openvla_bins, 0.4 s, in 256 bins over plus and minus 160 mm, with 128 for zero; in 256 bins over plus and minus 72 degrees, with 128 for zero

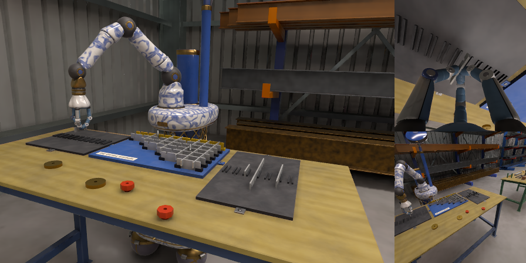R -542 -22 1265, -3 97 23, 92 12 -37, 0, tips 0 -10 145, 5 4 144, -5 4 144. Base. Camera 1207, 3 -97 -23

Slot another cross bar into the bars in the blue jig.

203 117 123 128 128 128 53 128 128 128 128 128 128 128 128 128 128 128 128
